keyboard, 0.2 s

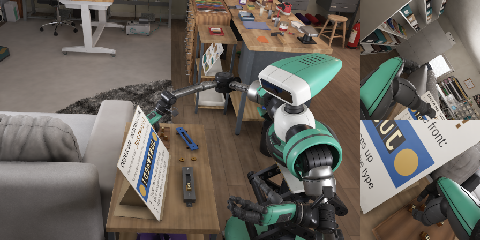R -89 974 1338, 2 100 0, -87 1 -50, 10, tips 15 29 124, 15 65 126, 6 43 74, -9 40 66, -21 39 59. L 220 652 676, -71 -11 69, 70 -1 72, 96, tips 15 12 123, 21 -106 124, 4 -106 125, -13 -107 122, -28 -104 102. Base. Camera 1029, 3 54 84, 100 -6 0

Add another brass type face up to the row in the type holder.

R> f1
